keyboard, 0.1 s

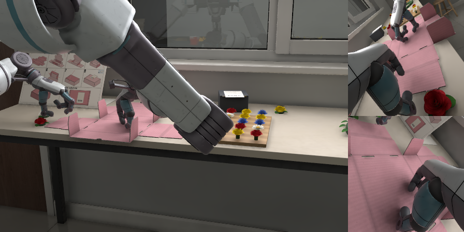R -188 446 1421, 0 100 -3, -40 3 92, 26, tips 24 26 133, 25 90 134, 9 54 93. L -463 423 1513, 17 99 0, -99 17 5, 26, tips 24 -26 133, 25 -90 135, 8 -54 93. Base. Camera 1199, 0 28 96, 100 2 0

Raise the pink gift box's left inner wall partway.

R> f3 L> a1 f7 w1
